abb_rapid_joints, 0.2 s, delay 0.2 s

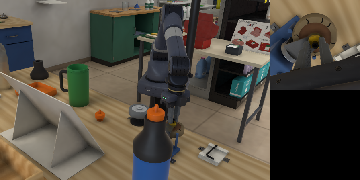R joints -17 54 55 0 72 147, 621 172 913, 0 0 -100, -76 65 1, 18. Torso joints 478. Base. Camera 1564 264 1438, -88 -24 -40, -28 96 5
MoveAbsJ [-16.9,54.0,54.5,0.4,71.6,147.2], vmax, fine, tool0;
g_MoveTo 18.5;
Set_torso [478.4];
Set_base [0.0,0.0,0.0];

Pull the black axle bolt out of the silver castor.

MoveAbsJ [-17.0,53.8,54.6,0.2,71.5,107.0], vmax, fine, tool0;
g_MoveTo 0.0;
Set_base [-0.1,-0.2,0.0];
